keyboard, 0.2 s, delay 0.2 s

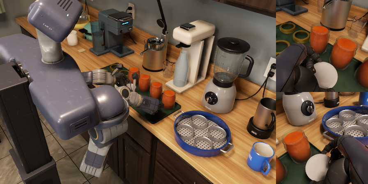R 101 772 933, 25 73 63, 93 -1 -36, 43, tips 15 6 124, 15 85 125, 6 44 72, -10 40 64, -21 39 58. L -26 770 1088, 68 73 6, 8 1 -100, 43, tips 15 -7 124, 15 -85 125, 6 -44 72, -10 -40 64, -21 -39 58. Base. Camera 841, 1 60 80, 100 -2 0

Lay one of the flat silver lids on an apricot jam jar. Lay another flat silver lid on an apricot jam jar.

R> d21 r22 w18 q1 x2 L> d21 r21 w18 x3
